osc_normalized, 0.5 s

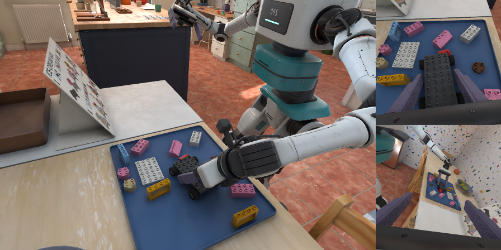R 427 -212 1033, 2 95 -31, 91 11 40, 128. L 516 395 774, 28 -60 -75, -90 -43 0, 75. Camera 642 804 1233, -19 -80 -57, -98 20 5

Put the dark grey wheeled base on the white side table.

[0.000, 0.000, 0.000, 0.000, 0.000, 0.000, -1.00, 0.001, 0.002, -0.014, 0.000, 0.000, 0.000, 0.45]
